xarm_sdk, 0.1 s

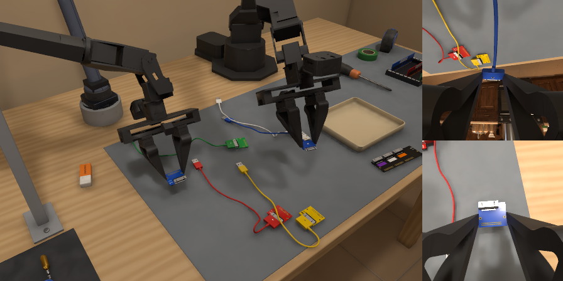R 328 -35 46, 45 -13 -89, -25 -97 1, 34. L 493 151 110, 54 -24 -81, 43 90 1, 25. Camera 740 -326 498, -58 55 -61, 69 72 -1
right.set_servo_cartesian([328.3, -35.3, 46.5, 179.2, -27.6, -14.1])
right.set_gripper_position(436)
left.set_servo_cartesian([493.0, 150.9, 109.9, 179.0, 36.3, 153.9])
left.set_gripper_position(320)

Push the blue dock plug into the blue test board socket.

right.set_servo_cartesian([325.8, -36.6, 50.8, 179.0, -26.6, -9.3])
right.set_gripper_position(307)
left.set_servo_cartesian([480.3, 141.9, 134.1, 179.0, 36.3, 146.6])
left.set_gripper_position(191)
